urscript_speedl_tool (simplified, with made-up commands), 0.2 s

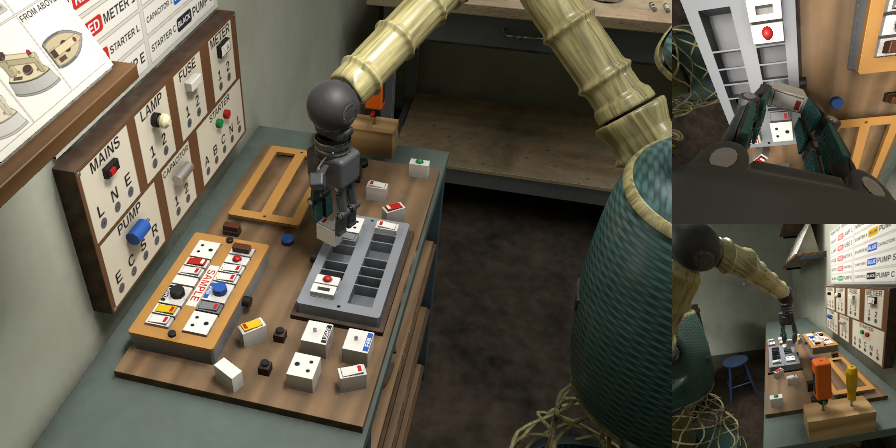R -10 827 1079, 0 100 0, -78 0 62, 43. Camera 965, 0 62 79, 100 1 0

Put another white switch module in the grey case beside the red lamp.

speedl(in_tool([0.113, -0.077, 0.016, 0.01, -0.03, -1.10]), a=5)
rq_move(187)
